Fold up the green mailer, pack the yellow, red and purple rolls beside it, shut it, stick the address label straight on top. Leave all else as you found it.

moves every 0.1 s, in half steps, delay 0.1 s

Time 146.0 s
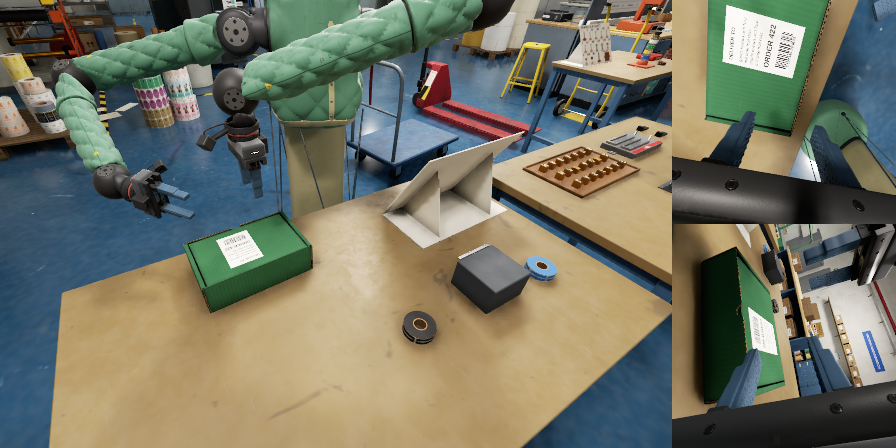C538 R415616413594512468508401488050e296575532 L454605415500600500447500585060e571510442

R501496504 L503496503
hold
R501496504
hold
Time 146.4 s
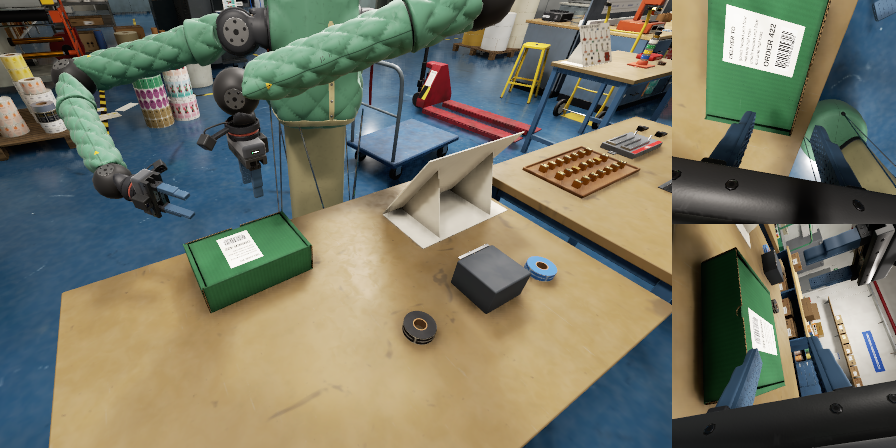C538 R415616413594512468508401488050e296575533 L454605415500600500447500585060e572510442

hold
hold
hold
hold
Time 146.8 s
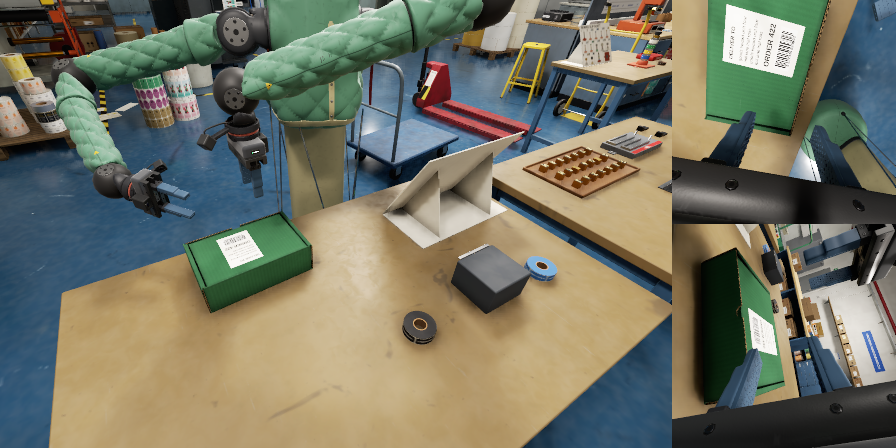C538 R415616414594512468508401488050e296575533 L454605415500600500447500585060e572510442

done
